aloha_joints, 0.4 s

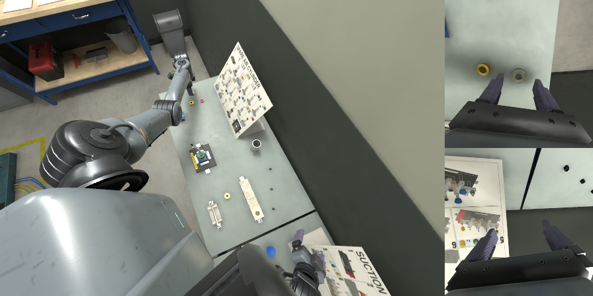R joints -38 12 12 136 -22 -51 27, 363 -300 155, 71 0 -71, 0 100 0, 94. L joints 31 27 42 44 20 -83 -98, 424 698 44, 0 0 -100, 50 87 0, 62. Torso joints 540. Base. Head 53 71. Camera 191 42 824, 19 26 -95, 80 -60 0
[0.533, 0.476, 0.729, 0.766, 0.355, -1.453, -1.719, 0.66, -0.670, 0.201, 0.212, 2.377, -0.380, -0.887, 0.476, 1.00, 0.540, 0.000, 0.000, 0.000, 0.931, 1.244]

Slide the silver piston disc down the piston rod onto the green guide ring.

[0.565, 0.494, 0.749, 0.632, 0.312, -1.349, -1.693, 0.66, -0.669, 0.201, 0.212, 2.376, -0.380, -0.886, 0.476, 1.00, 0.540, 0.000, 0.000, 0.000, 0.931, 1.244]
